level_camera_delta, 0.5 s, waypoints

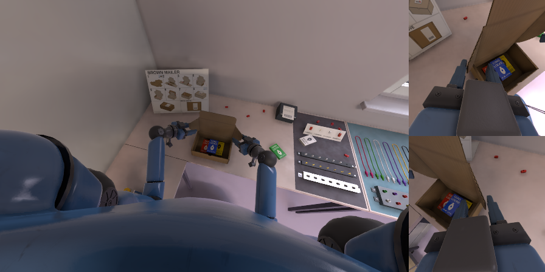R 192 691 386, -33 56 76, 92 -1 40, 46. L -74 691 455, 66 57 50, 60 1 -80, 46. Base. Camera 851, 0 86 50, 100 0 0

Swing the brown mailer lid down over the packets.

R553498493500466499500 L450497520500534501500 B500500500
